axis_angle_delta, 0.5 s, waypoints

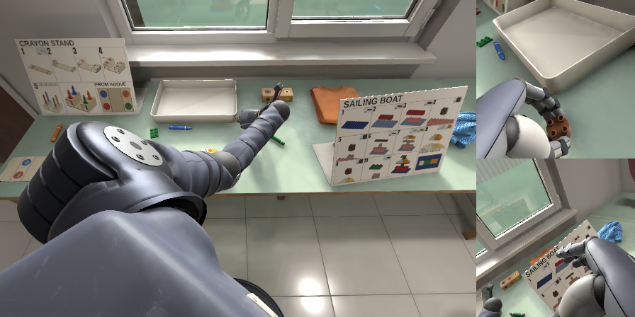R 501 -46 1235, 4 85 -53, 100 -2 3, 96, tips 15 -12 123, 21 106 124, 4 106 125, -13 107 122, -28 104 102. L 579 517 777, 34 23 -91, 55 -84 0, 24, tips 16 -30 123, 23 -68 125, 6 -69 124, -10 -41 57, -21 -40 52. Base. Head 49 54. Camera 99 55 1455, 38 44 -81, 75 -66 0

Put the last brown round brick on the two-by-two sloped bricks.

right position: 0.0 0.0 0.0
left position: -6.1 -1.6 7.0; rotation: 0.01 0.02 -1.00 16.3; gripper: 0.9; thumb: 0.3 -2.8 -1.2; index: -0.2 1.7 -0.5; middle: 0.0 1.5 -0.5; ring: -0.1 -0.3 -0.2; little: 0.0 -0.1 -0.1
base: 0.0 0.0 0.0
